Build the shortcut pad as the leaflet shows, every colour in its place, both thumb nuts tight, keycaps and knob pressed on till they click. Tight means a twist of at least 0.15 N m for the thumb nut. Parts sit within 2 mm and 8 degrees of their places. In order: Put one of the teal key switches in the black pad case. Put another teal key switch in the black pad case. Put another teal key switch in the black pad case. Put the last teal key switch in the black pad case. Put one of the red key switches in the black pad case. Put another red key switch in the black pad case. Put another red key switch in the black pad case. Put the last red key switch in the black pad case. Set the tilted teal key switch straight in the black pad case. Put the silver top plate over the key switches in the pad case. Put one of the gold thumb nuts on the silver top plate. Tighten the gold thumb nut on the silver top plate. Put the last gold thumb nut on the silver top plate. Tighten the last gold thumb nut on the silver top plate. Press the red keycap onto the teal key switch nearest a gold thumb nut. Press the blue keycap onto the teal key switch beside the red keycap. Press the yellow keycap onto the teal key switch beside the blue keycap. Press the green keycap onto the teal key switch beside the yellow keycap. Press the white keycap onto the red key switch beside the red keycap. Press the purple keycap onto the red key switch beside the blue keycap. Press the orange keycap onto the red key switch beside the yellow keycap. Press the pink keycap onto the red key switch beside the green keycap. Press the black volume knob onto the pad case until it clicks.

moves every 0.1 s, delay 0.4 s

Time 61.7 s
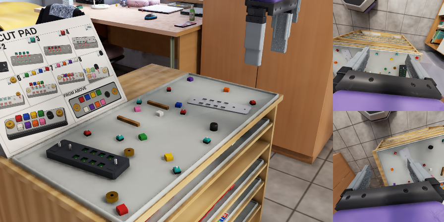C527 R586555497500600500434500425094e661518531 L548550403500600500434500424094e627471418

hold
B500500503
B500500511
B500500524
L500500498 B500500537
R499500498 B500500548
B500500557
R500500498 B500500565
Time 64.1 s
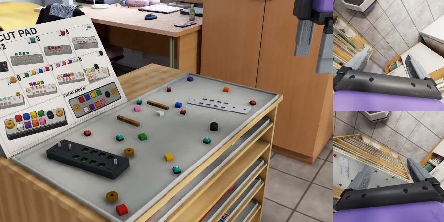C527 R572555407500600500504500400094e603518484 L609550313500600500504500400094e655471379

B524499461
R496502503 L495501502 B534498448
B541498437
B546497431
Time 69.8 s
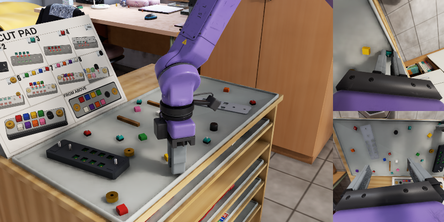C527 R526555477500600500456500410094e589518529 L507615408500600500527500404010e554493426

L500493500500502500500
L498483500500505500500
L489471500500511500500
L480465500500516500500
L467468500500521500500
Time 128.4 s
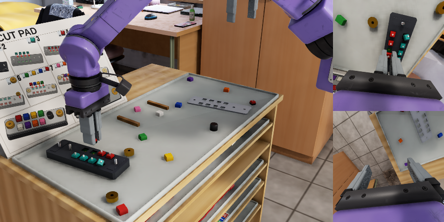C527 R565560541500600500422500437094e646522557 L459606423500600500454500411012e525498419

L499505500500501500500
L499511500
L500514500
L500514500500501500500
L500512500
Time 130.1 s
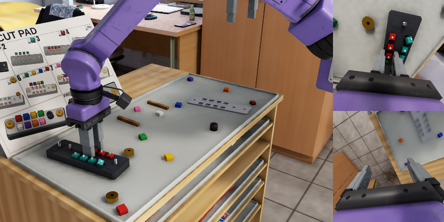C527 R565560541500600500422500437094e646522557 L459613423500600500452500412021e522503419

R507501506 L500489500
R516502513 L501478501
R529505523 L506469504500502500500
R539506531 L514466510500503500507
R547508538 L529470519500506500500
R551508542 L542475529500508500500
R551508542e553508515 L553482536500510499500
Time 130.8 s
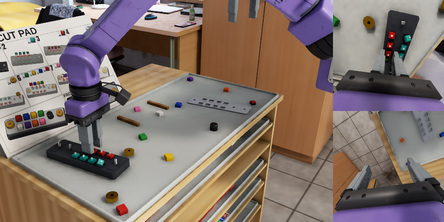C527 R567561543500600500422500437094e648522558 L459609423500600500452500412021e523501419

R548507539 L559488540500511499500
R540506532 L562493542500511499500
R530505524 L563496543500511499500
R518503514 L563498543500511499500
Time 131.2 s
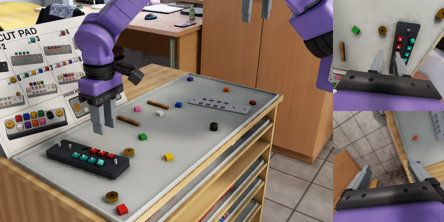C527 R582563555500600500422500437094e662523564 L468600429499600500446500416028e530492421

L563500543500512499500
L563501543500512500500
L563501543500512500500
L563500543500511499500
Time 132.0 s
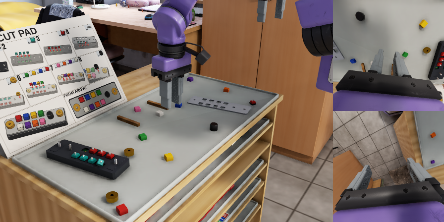C527 R596565566500600500422500437094e679525567 L508597456499600500427499431028e553476432

L563501543501512499500
L563502543501511499500
L564503544501511499500
L564506544501511499500
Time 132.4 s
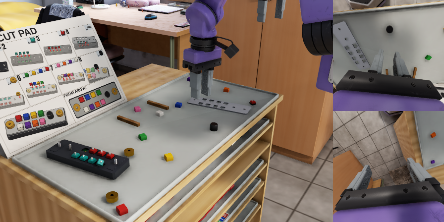C527 R596565566500600500422500437094e679525567 L528597469499600499419499441028e564474438

L563510544501511499500
L559518541501511499500e508511527
L553524536500511499500e496515530
L539528527501509498500e487516530
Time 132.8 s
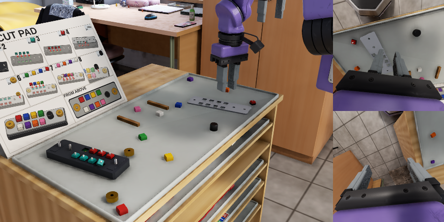C527 R596565566500600500422500437094e679525567 L548598483499600499413499451028e574473444

R499500500 L525528517501506498500e488516526
L513520509
L506511504501502499500
hold
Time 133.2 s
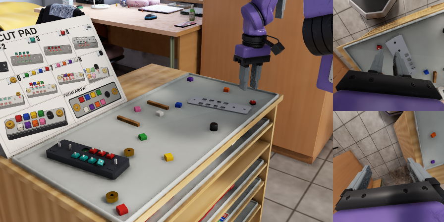C527 R596565566500600500422500437094e679525567 L566603495498600499407498462028e580476452

hold
hold
hold
L499507501
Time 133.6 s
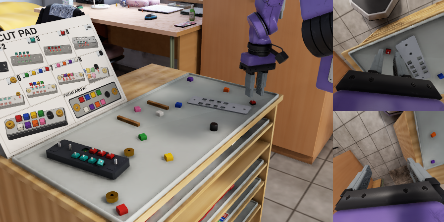C527 R596565566500600500422500437094e679525567 L571609498500600500406500466028e577480459

L498514502
L498518502
L499518502
L500512501
hold
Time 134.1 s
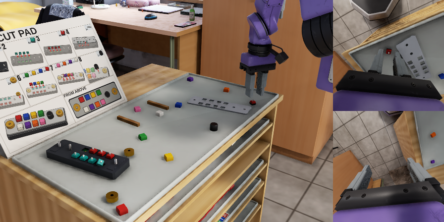C527 R596565566500600500422500437094e679525567 L571610498500600500406500467028e577481459

hold
hold
L500500500500500500472
hold
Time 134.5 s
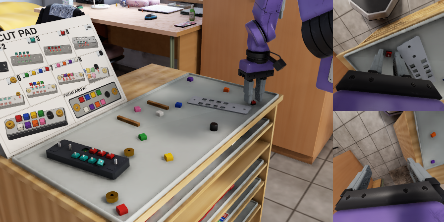C527 R596565566500600500422500437094e679525567 L570615499500600500406500467028e576484464

hold
hold
hold
hold
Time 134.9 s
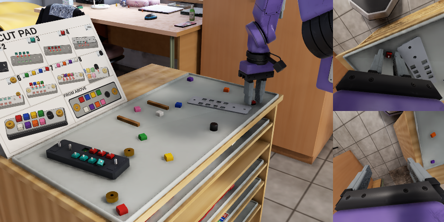C527 R596565566500600500422500437094e679525567 L570616499500600500406500467023e576484464

L499490499500499500500
L497478498
L489465493500496500500
L478459486500494500500
L464461476500491500500
L452468468500490500500
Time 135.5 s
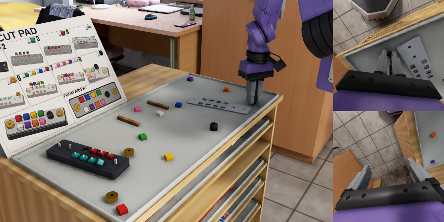C527 R596565566500600500422500437094e679525567 L570615499500600500406500466012e576484464

L444478463499489500500
L440486460499489500500
L438492460499489501500
L437496458499490501500
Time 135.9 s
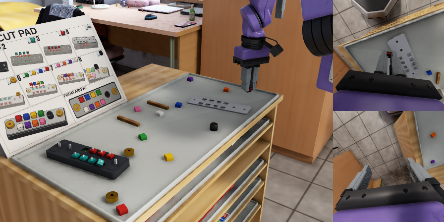C527 R596565566500600500422500437094e679525567 L563602494500600501408500460012e575477453

L437498458499489501500
L436499458499489501500
L436500458499489501500
L436500458499489501500
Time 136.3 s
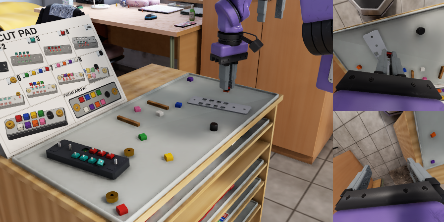C527 R596565566500600500422500437094e679525567 L543597482501600501414501449012e567473441

L436500458499489501500
L436500458499489501500
L436501458499489501500
L436501458500489501500
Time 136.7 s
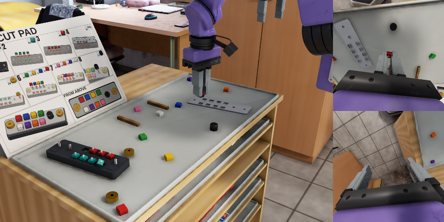C527 R596565566500600500422500437094e679525567 L523597469501600500421501439012e558474433

L436501458500490501500
L436500458499489501500
L436501457499489501500
L435502458499489501500
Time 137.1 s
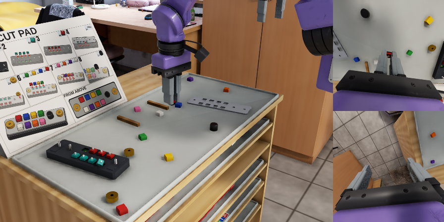C527 R596565566500600500422500437094e679525567 L503597457501600500429501430012e549477427

L435504458499489501500
L436507458499489501500
L440511460499490501500
L446516464500491501500
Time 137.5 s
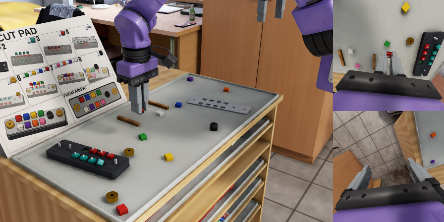C527 R596565566500600500422500437094e679525567 L483597444501600500437501422012e540483421

L459520473500492501500
L473522482500494501500
L486516491
L494509496
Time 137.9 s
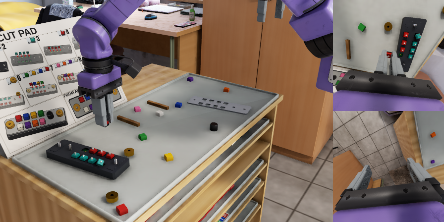C527 R596565566500600500422500437094e679525567 L463599431501600500447501415012e529493417

hold
hold
hold
L499506500
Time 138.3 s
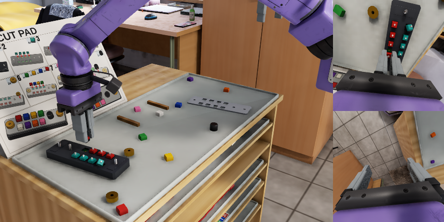C527 R596565566500600500422500437094e679525567 L454606426501600500452501412012e522503415

L498511500
L499514500
L499513500
L500512500
L500510500
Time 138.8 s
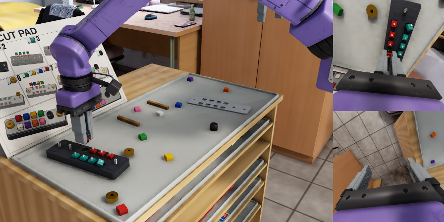C527 R596565566500600500422500437094e679525567 L454606425500600500452500412012e522504415

L500507500
hold
hold
hold
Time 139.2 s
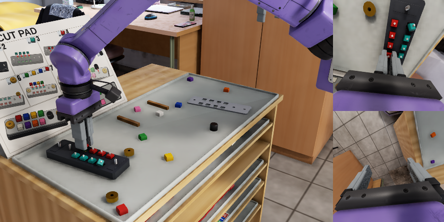C527 R596565566500600500422500437094e679525567 L453611425500600500452500412012e520506416

L500502500500500500515
L500502500500500500509
L500501500
hold
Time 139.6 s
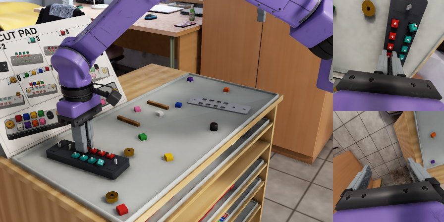C527 R596565566500600500422500437094e679525567 L453612425500600500452500412012e520507416

hold
hold
L500489500e503494496
L501478499500499500500e507488495
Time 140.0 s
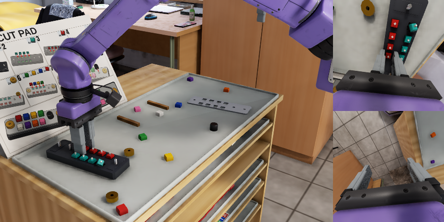C527 R596565566500600500422500437094e679525567 L453613425500600500452500412021e520507416

L505469495500493500500e512479494
L510467489500487500509
L517474479500481500500
L524483472500477500500
L528493466500475500500
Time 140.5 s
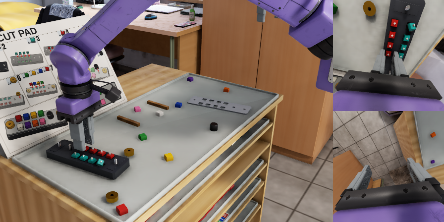C527 R596565566500600500422500437094e679525567 L453609425500600500453500412021e521506415

L529499466500475500500
L525505471500478499500
L518509479499483499500
L511509488
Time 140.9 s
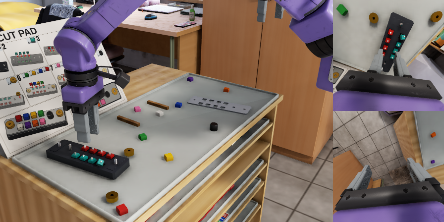C527 R596565566500600500422500437094e679525567 L459601419499600500472500404030e526498413

L505506494499495500500
hold
hold
hold
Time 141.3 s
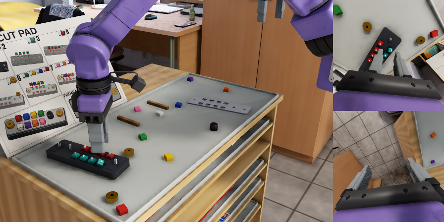C527 R596565566500600500422500437094e679525567 L466602410500600500495500400030e530493411

L498501500501500508496
L496503500502500517500
L496503500503500524500
L497502500503500526500
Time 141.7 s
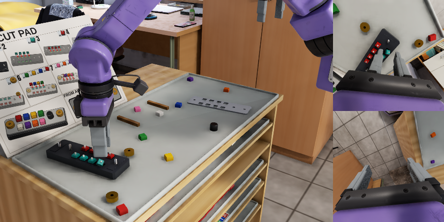C527 R596565566500600500422500437094e679525567 L467603409500600500498500400030e530493411

L499503500502500522500
L499506500502499517500
L498510500
L496514500
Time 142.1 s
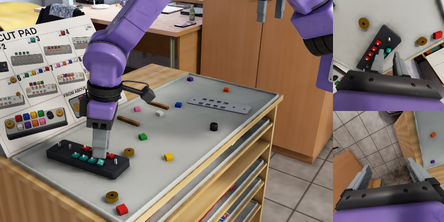C527 R596565566500600500422500437094e679525567 L466604409482598502498502400026e533490410

L495515500
L495515500
hold
L498505500500500500474
